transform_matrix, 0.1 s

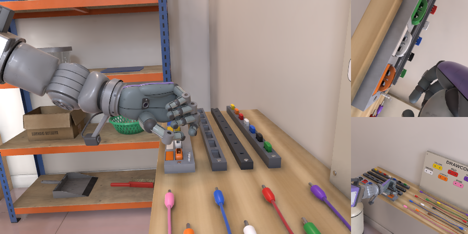R 669 163 61, 76 -57 -32, 60 80 0, 0, tips 18 34 104, 18 62 104, 7 36 86, -8 32 78, -18 32 70. Base. Camera 740 -242 212, -22 94 -28, 98 21 -5
matrix: -0.258 0.600 0.757 0.669 0.188 0.800 -0.570 0.163 -0.948 -0.005 -0.319 0.061; gripper: 0.000; thumb: 0.018 0.034 0.104; index: 0.018 0.062 0.104; middle: 0.007 0.036 0.086; ring: -0.008 0.032 0.078; little: -0.018 0.032 0.070
base: 0.000 0.000 0.000

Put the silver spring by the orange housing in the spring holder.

matrix: -0.310 0.669 0.675 0.669 0.338 0.742 -0.580 0.160 -0.889 0.048 -0.456 0.058; little: -0.018 0.033 0.071
